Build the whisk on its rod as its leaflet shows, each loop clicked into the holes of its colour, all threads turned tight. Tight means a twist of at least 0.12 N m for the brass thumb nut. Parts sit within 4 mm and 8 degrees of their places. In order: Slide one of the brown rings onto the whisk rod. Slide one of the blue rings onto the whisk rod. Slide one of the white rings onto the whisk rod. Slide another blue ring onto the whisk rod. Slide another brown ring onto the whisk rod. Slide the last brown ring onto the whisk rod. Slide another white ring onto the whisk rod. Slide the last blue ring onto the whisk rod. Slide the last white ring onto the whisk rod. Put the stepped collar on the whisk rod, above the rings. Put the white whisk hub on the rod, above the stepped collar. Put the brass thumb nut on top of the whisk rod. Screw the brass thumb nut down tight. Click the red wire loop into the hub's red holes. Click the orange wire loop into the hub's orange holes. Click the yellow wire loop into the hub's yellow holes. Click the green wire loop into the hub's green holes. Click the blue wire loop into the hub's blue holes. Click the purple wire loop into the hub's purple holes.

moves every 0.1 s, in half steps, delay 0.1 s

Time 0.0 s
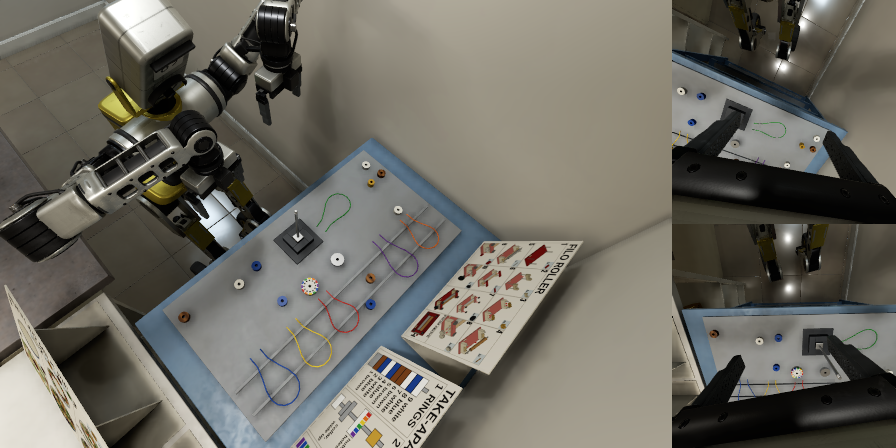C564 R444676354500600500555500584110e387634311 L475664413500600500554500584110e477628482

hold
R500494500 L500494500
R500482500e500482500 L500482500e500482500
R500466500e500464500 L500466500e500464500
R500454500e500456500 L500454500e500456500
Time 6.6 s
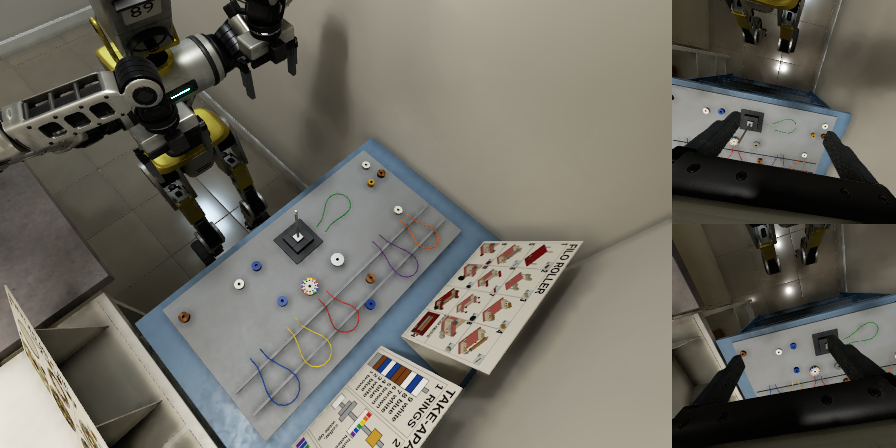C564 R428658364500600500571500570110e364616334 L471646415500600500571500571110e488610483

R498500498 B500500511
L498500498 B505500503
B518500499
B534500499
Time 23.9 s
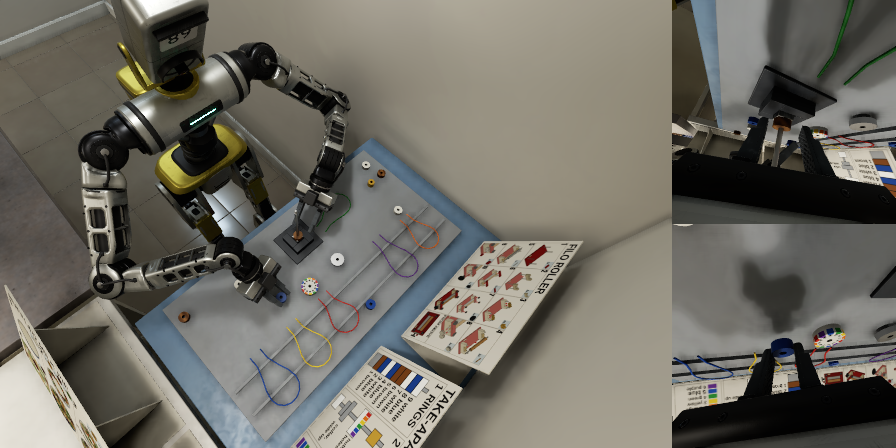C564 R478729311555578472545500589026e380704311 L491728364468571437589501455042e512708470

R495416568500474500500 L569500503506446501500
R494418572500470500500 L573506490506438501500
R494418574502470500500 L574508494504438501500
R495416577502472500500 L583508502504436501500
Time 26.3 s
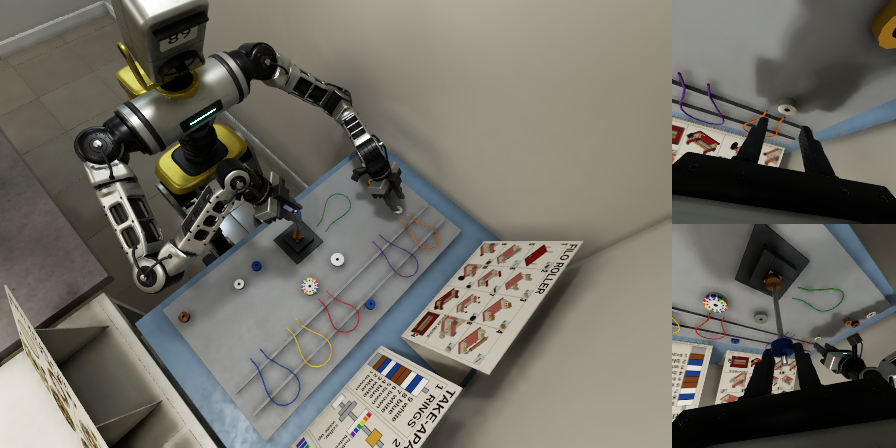C564 R487703356562579501498501600026e407697314 L563732385554579470548500587042e511709467

R500574500 L502502500
R500574500 L507514497
R500572500 L511528494
R498566498 L513536494
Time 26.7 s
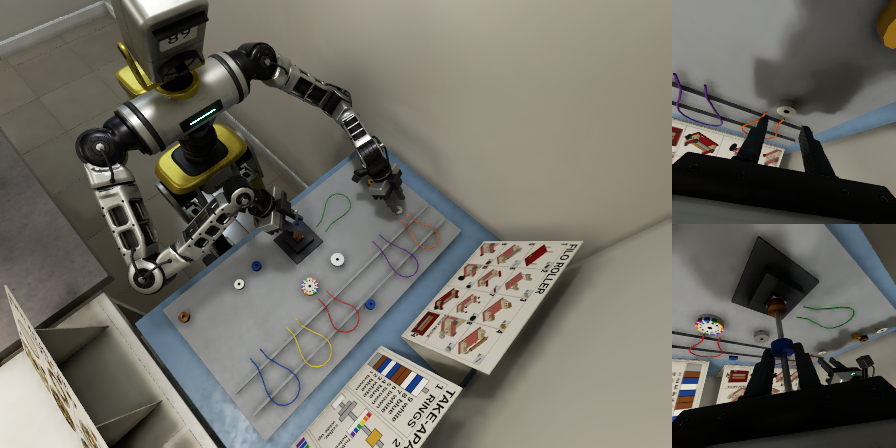C564 R487720356562579501498501600026e400705316 L564735384553579470548500588042e511710466

R498556500e479516504 L513536494
R500540500 L509528496
R500524500 L504516499
R500512500 L500508500
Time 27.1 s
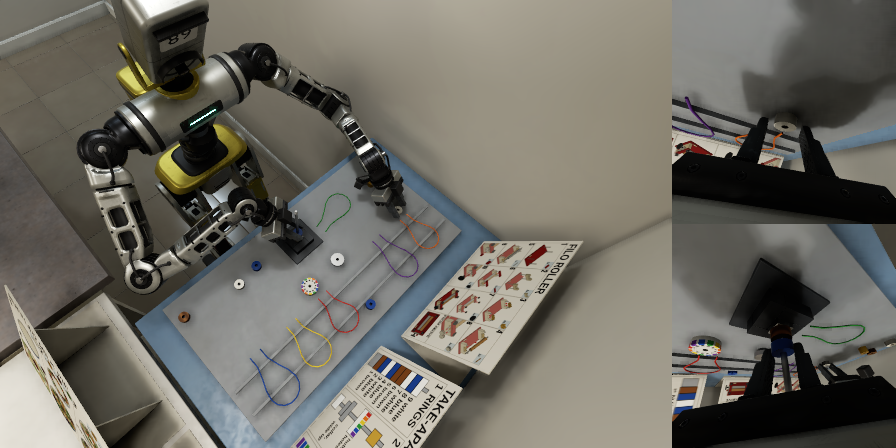C564 R487729356562579501498500600026e396708317 L566741383553579470548500588042e510712465

L500502500
hold
R500500500500500502515 L500498500500500500460
L500500500500500500460
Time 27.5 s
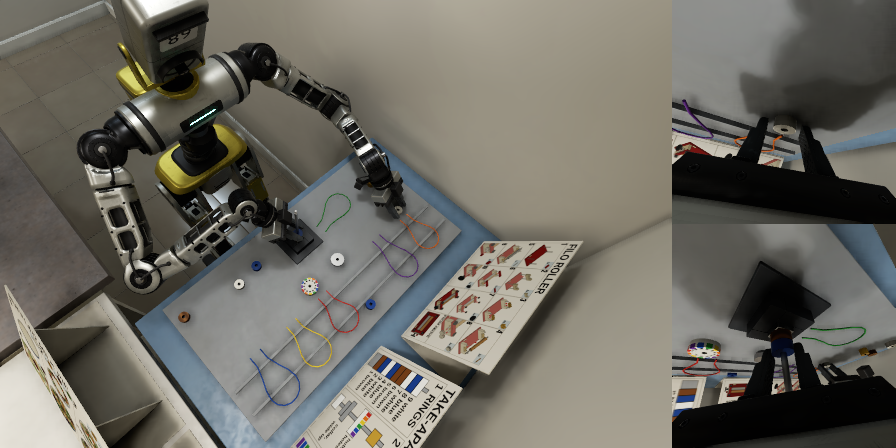C564 R487729356562579501498500600041e396708317 L566742383553579470548500587027e510712465

L500500500500500500473
hold
hold
R500500500
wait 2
R476492499 L498476500
R452482497 L494450499500504500500
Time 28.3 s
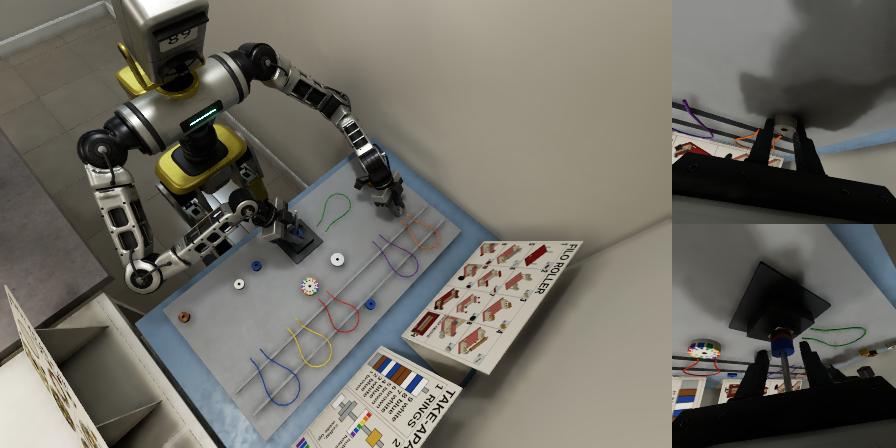C564 R485729356561579501498501600041e395708316 L566740383553579470548500587026e510711465

R438476486500500498500 L473430493500512500500
R439476470500500498500 L446422485500522500500
R477484439501500496500 L425426479500532500500e514478511
R522494409500500492500 L411436477500538500500e513480509
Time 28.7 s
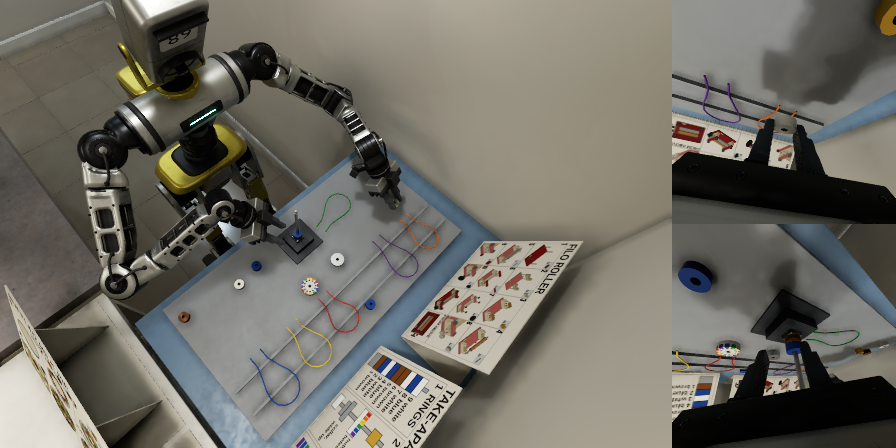C564 R475724348563578501498500600041e382704311 L555723381548579462562500579026e513707467

R543500392500500492500 L407442476500540500500
R544500390502500492500 L403442475502540502500
R541500392502500492500 L401442477502540502500
R540500400500500492500 L401442477500542502500
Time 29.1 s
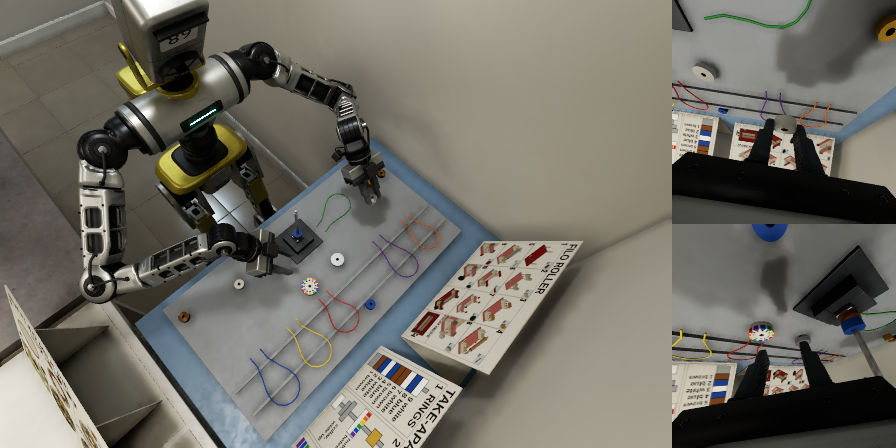C564 R484724324568574501498500600041e378699308 L534710376535579450582500557026e516704465

R532500421500500492500 L401442475500542502500
R523500445 L401440475500540500500
R512498472 L401440477500540500500
L401442477500542502500e522462449
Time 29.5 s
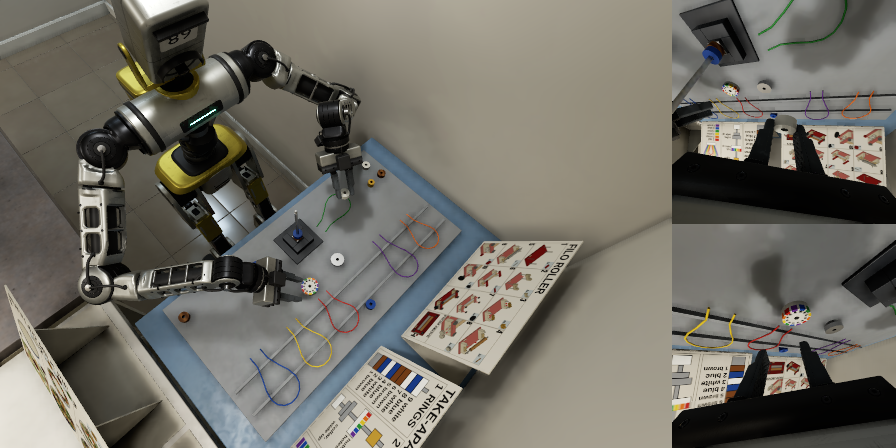C564 R489724311570571502498500600041e380698308 L512697371518579441596499529026e519701455

L404448471500538502500e526446450
L408458462500532502500e519452436
L420476450500524502500e502474425
L438494443500514500500
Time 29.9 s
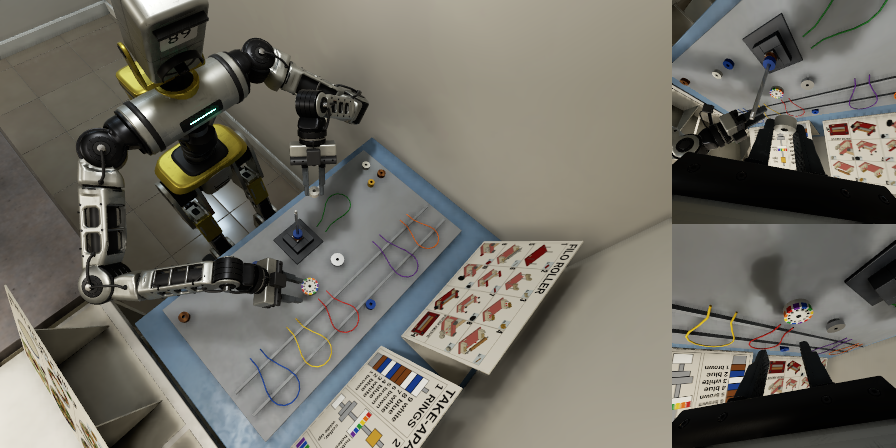C564 R489724311570571501498500600041e380698308 L492688362503579439600500505026e522692441

L455504446500506500500
L472508458
L486506477
hold
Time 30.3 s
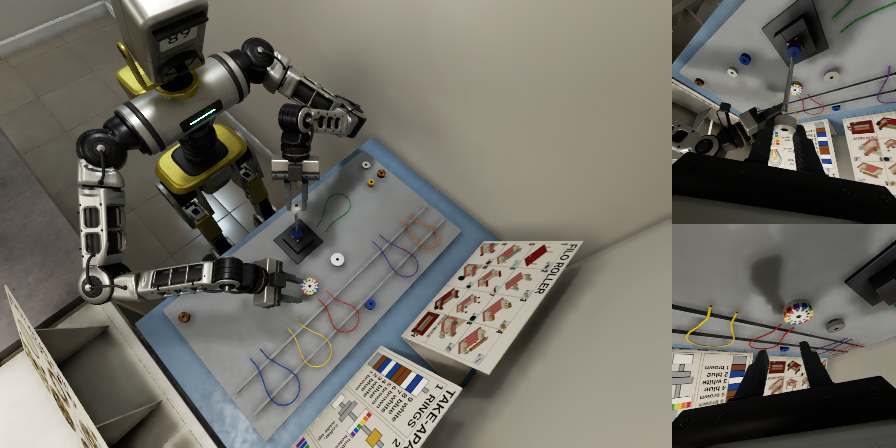C564 R489724311570571501498500600041e380698308 L485689353501579439600500502026e520691431

hold
hold
L498512502
L497524504
L497534504
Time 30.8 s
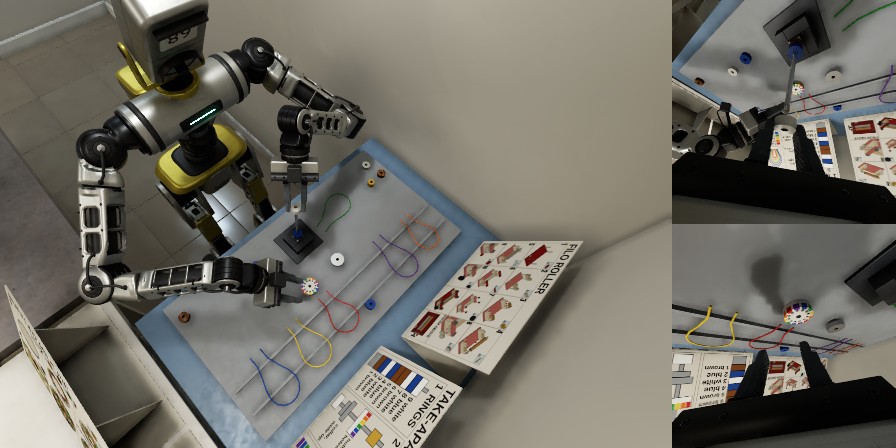C564 R489724311570571501498500600041e379698308 L485691354501579439600500502026e519693432

L500540502
L500558500
L500576500
L500582500
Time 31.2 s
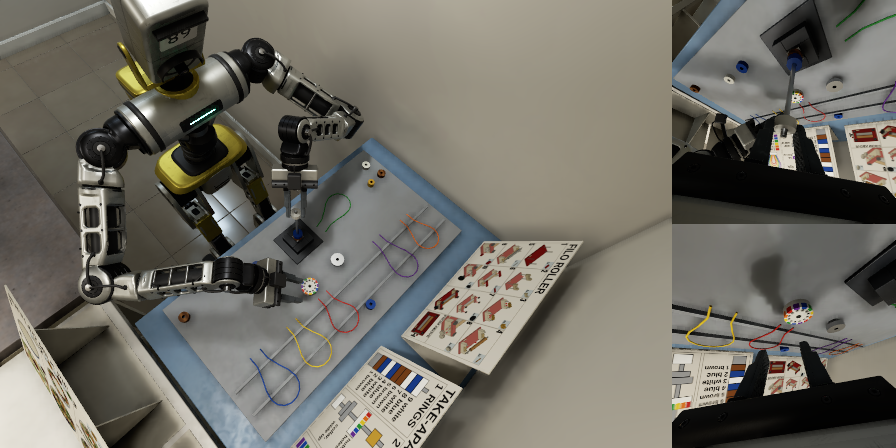C564 R489724311570571501498500600041e379698308 L485702354501579439600500502026e517700438

L500582500
L500580500
L500572502
L500550502
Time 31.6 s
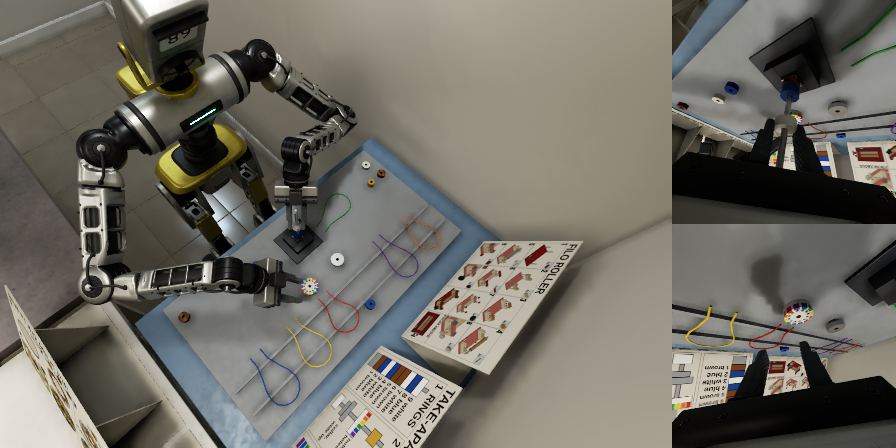C564 R489724311570571501498500600041e379698308 L485720354501579439600500502025e514708447

L500530502500500500517
L500514500
hold
hold
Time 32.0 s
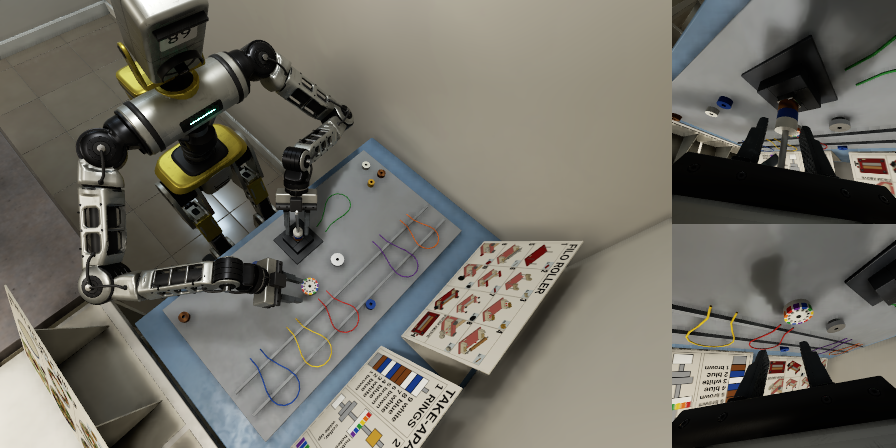C564 R489724311570571501498500600041e379698308 L485726354501579439600500502042e513709448

hold
hold
hold
hold
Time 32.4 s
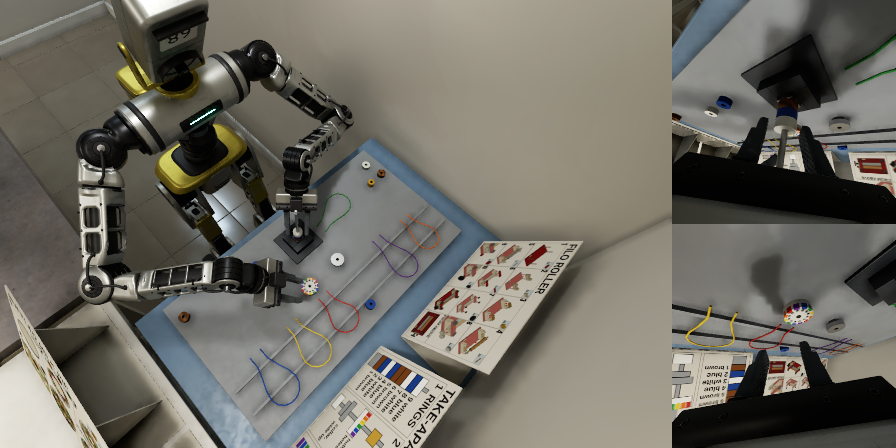C564 R489724311570571501498500600041e379698308 L485726354501579439600500502042e513709448

Le496508501
Le476530497
R500500500 Le456548496
Le447552492
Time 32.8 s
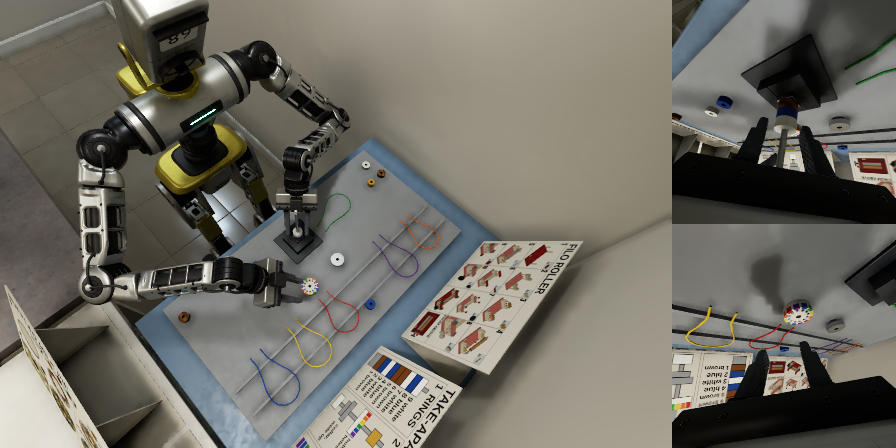C564 R489724312570571501498500600041e380698308 L485726354501579439600500502042e508715448

Le443552489
Le440548486
Le447536488
hold
